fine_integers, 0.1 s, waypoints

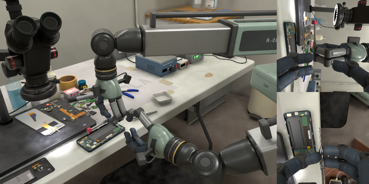R 680 -202 96, 0 0 -100, -53 85 0, 4, tips 0 -12 129, 12 9 130, -12 9 130. L 640 -126 125, 57 -82 0, 0 0 100, 30, tips 0 24 129, 12 -23 130, -12 -23 130. Camera 711 415 509, -17 -87 -46, -98 21 -3
67959,-20235,9564,-8723,30172,-23,376,0,-1222,12898,1152,851,13042,-1152,876,13014,64009,-12573,12474,15159,4795,4739,2983,0,2386,12935,1152,-2307,13044,-1152,-2307,13044

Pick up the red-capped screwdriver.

68253,-19427,9801,-9224,30007,-15,0,0,-812,12600,1151,459,12855,-1152,486,12815,63999,-12539,12514,15231,4729,4775,2961,0,2381,12932,1151,-2191,13014,-1151,-2191,13014
